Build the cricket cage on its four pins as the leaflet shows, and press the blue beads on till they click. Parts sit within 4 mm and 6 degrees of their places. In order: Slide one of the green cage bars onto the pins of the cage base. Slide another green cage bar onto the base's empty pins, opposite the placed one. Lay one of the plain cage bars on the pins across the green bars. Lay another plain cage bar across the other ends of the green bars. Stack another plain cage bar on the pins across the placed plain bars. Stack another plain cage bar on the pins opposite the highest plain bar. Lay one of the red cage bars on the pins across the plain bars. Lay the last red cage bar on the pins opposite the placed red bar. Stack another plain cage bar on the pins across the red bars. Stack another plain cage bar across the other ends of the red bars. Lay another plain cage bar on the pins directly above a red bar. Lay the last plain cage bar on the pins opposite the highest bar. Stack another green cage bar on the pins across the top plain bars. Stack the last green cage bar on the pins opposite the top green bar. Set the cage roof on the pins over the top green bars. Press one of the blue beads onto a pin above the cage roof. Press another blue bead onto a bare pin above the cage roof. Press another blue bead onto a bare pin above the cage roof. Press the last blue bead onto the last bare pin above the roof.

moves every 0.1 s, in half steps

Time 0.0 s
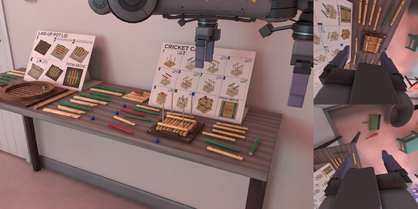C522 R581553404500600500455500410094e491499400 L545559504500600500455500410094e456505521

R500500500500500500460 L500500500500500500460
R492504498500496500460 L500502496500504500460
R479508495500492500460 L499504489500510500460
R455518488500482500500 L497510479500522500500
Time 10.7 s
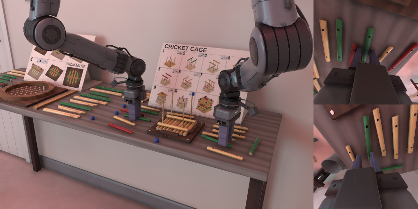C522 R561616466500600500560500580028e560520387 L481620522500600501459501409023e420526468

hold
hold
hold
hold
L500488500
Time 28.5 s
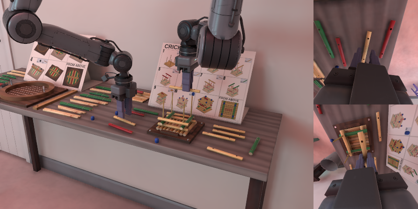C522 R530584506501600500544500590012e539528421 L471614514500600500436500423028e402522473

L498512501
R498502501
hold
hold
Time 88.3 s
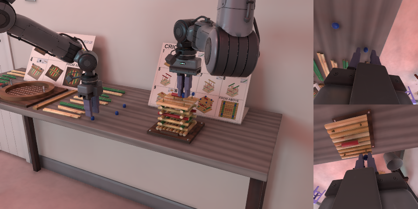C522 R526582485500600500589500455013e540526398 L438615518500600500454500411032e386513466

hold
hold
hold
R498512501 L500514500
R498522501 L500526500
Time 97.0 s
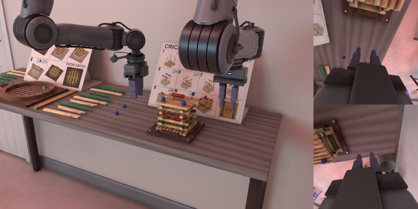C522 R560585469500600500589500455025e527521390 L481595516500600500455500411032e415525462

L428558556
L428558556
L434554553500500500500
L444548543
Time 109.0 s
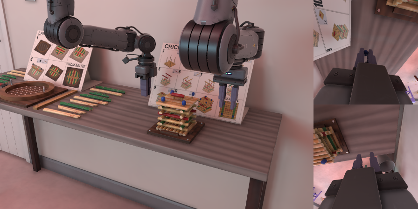C522 R560585469500600500589500455025e527521390 L494600539499600500455500411014e429527483

L595464456499502498500
L596464455
L595464453
L591464449
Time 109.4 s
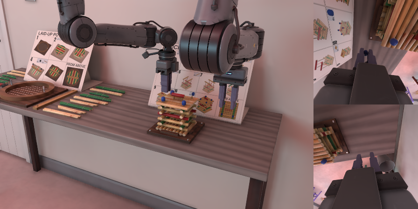C522 R560585469500600500589500455025e527521390 L515592529500600500454500411014e440527482

L585464443
L574466431
L564466423
R499500498 L552468420
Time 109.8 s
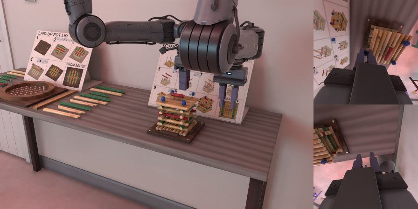C522 R560585468500600500589500455025e527521390 L530585514500600500454500411014e448527480

L541474426
L525486447
L515494469
L507500487
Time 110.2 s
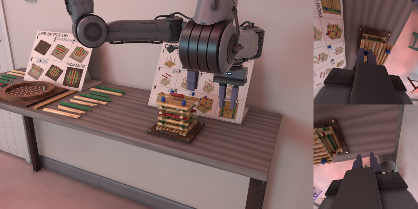C522 R560585468500600500589500455025e527521390 L535582503500600500454500411014e451526478

hold
L500500500
hold
L500502500
L500512500
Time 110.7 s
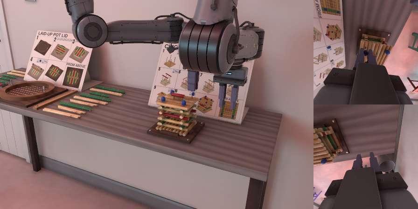C522 R560585468500600500589500455025e527521390 L536582503500600500454500411014e451526478

L498520501
L498520501
L500516500
L500514500
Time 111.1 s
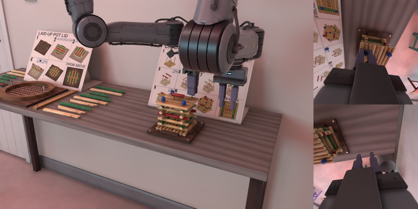C522 R560585468500600500589500455025e527521390 L536586503500600500454500411014e450526479

L498516501
hold
L500502500
hold
hold
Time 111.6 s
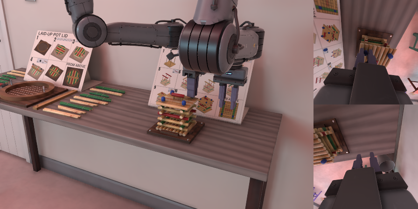C522 R560585468500600500589500455025e527521390 L535588503500600500454500411014e450526480

L500508500
L500514500
L500514500
L497518499
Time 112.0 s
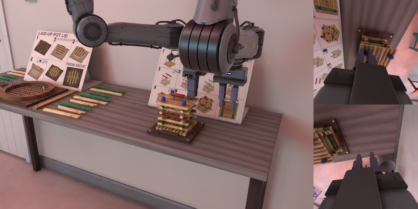C522 R560585468500600500589500455025e527521390 L536589503500600500454500411014e450526481

hold
L497514499
L497508499
L497502499500498500512
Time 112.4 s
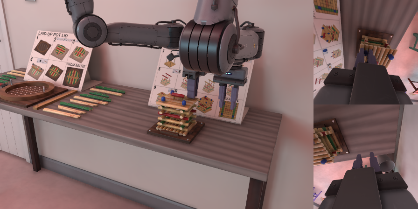C522 R560585468500600500589500455025e527521390 L536589503500600500454500411014e450526481

hold
hold
L500500500
hold
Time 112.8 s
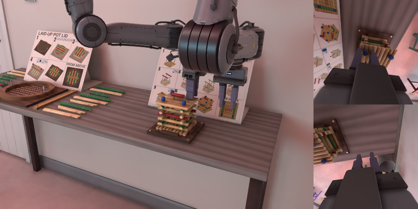C522 R560585468500600500589500455025e527521390 L535589503500600500455500411026e450526481

hold
hold
R500500500500500500524 L500490500
L498476501500500500524
L485464506
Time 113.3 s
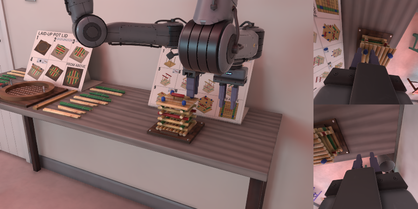C522 R560585468500600500589500455025e527521390 L535587504500600500455500411026e450526479

L469458515
L443468530
L420482541
L408490545
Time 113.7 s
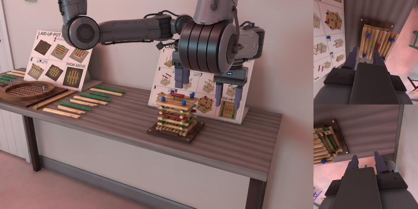C522 R560585468500600500589500455049e527521390 L523580510500600500455500411050e443528473

L413490545
L422492541
L433494536
L452494525
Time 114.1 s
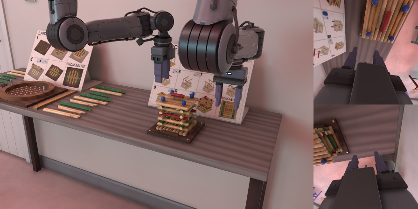C522 R560585468500600500589500455049e527521390 L506578518500600500455500411050e437527465

L471496514
L488500507
L497500502
hold
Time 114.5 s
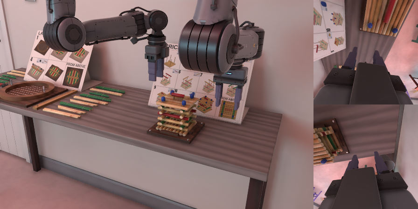C522 R560585468500600500589500455049e527521390 L502577520500600500455500411050e436527463

hold
hold
hold
hold
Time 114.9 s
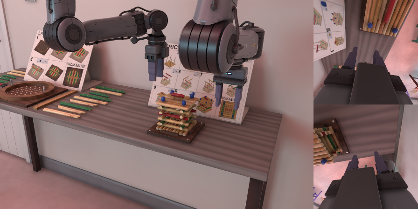C522 R560585468500600500589500455049e527521390 L502577520500600500455500411050e436527463

hold
hold
hold
hold
